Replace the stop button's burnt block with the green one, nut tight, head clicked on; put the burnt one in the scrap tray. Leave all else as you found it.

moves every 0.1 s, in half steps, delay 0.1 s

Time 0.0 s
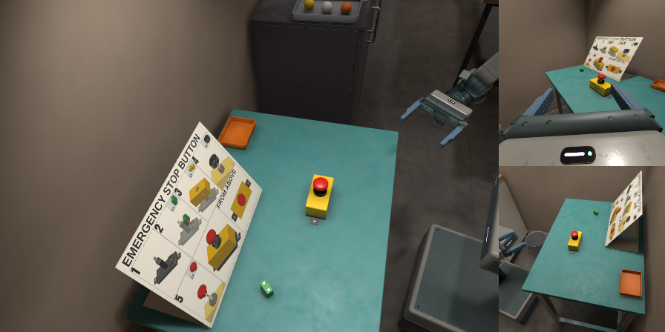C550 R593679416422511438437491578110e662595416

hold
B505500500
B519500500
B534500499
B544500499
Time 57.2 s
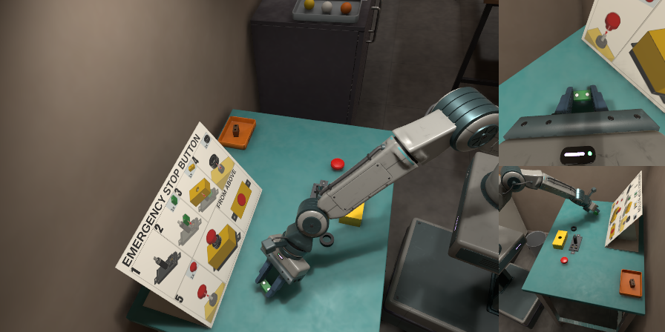C550 R486717330448577463442500581033e589625374

R500442502
R500464502
R500486500
hold
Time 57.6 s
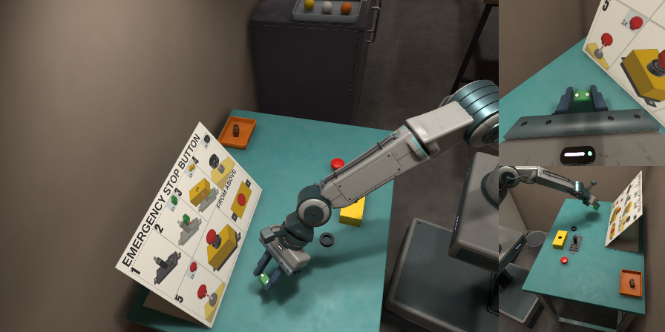C550 R486706330448577463442500581033e593621372

hold
R502476502
R502452504
R511426519500496500500
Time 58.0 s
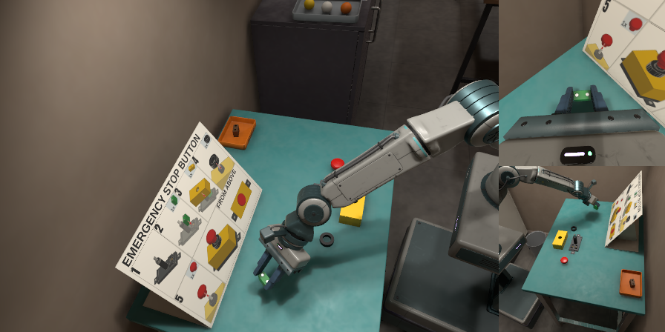C550 R486705330448577463442500581033e594621372

R524424539500490500500
R542446572500482500500
R558480595500476498500
R565502608500472498500
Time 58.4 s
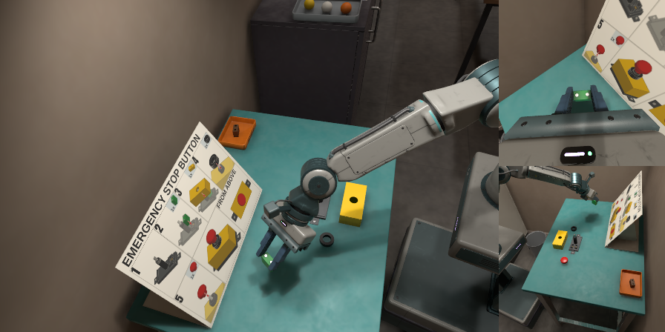C550 R490691337450576459436499577033e600612379

R567504610500470498500
R567504608500470500500
R567504608500470500500
R567504610502470498500
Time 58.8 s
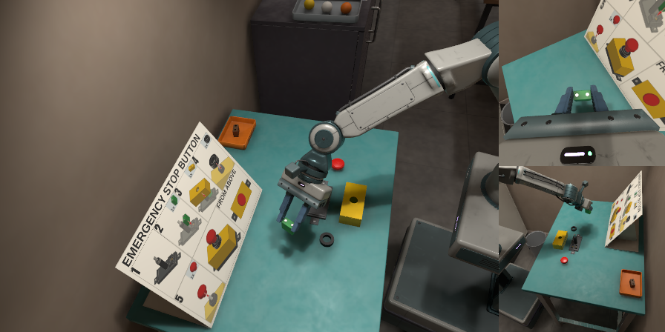C550 R504691360459576450422500563033e607606397

R567504610502470498500
R567504610500472498500
R567506610500472498500
R565512608500472498500
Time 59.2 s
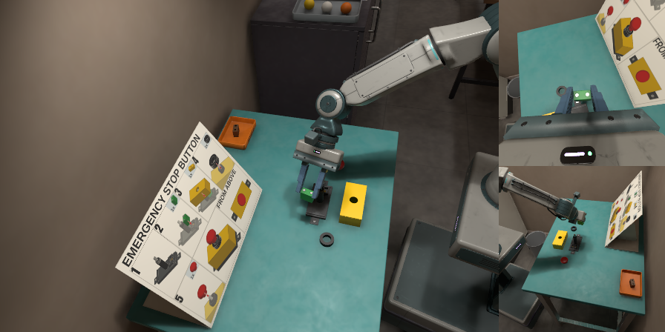C550 R517691382470576443411499546033e612603408

R558526597500474498500
R538556564500484498500
R516580529500492500500
R502582506
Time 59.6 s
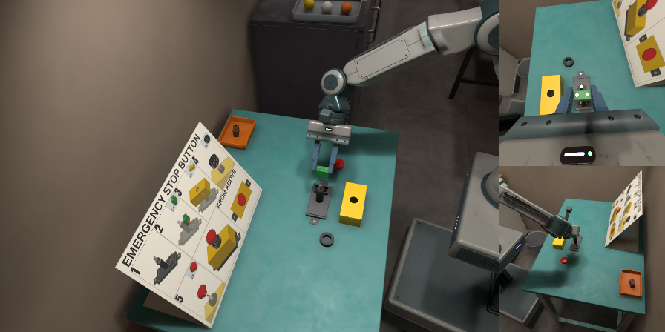C550 R529696401480576438405500531033e613604417

R500564502
R502534500
R500512500
hold
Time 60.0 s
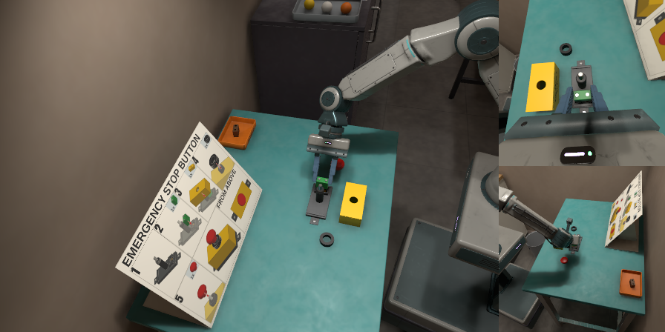C550 R529710402481576438405500530033e608609420

hold
hold
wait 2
R500508498
R500516498
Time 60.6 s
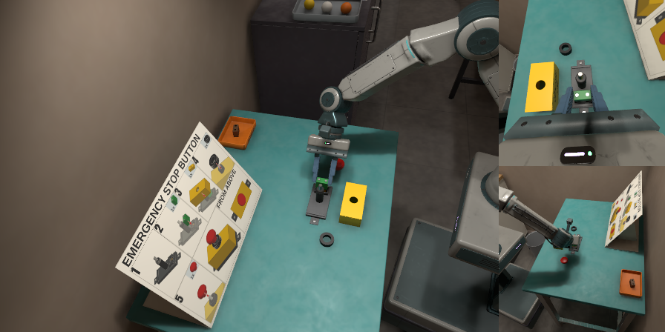C550 R529710402480576438405500530033e608609420

R500520498
R500520500
R500520500
R500518500
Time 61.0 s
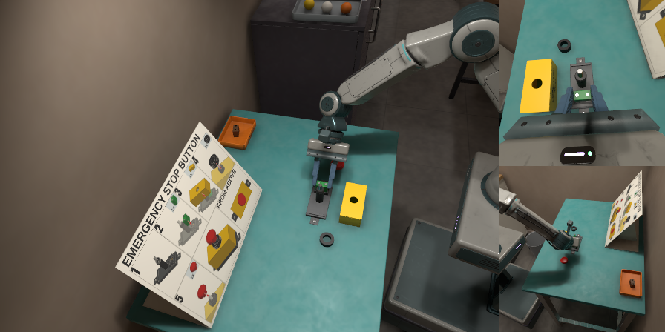C550 R529714401481576438405500530033e606611421

R500512500
hold
hold
R500508500502500500517
hold
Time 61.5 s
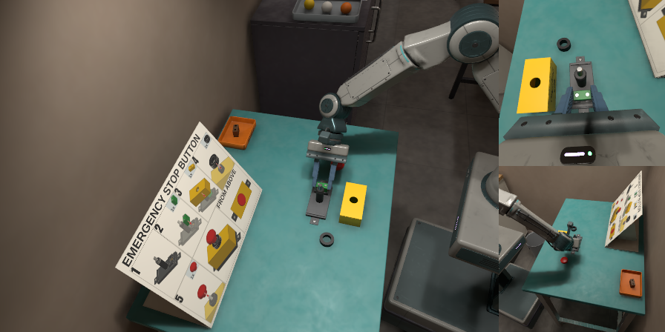C550 R529715401480576438405500530033e605612422

hold
hold
hold
hold
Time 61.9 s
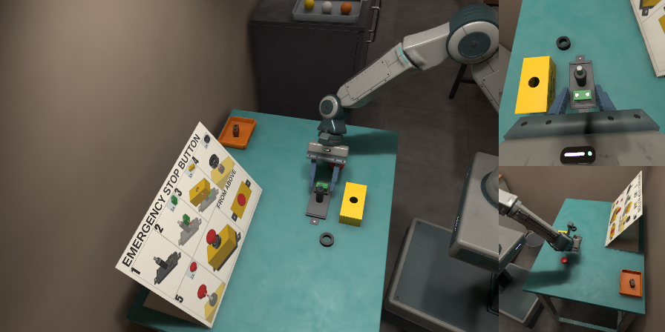C550 R529716401480576439405500530050e605612422

R500478500
R502454500
R502422500
R506406498
